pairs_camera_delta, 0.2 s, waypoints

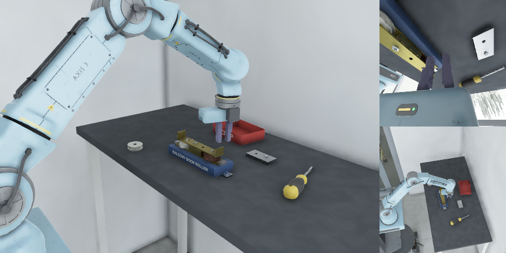R 102 29 947, -1 94 34, 93 -11 34, 17. Base. Camera 412, 1 -94 -33

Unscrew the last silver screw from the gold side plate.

position x=-27 y=-4 z=-4 rotation rx=-0.7 ry=+24.0 rz=+8.5 | base forward=+0 left=+0 turn_left=+0.0
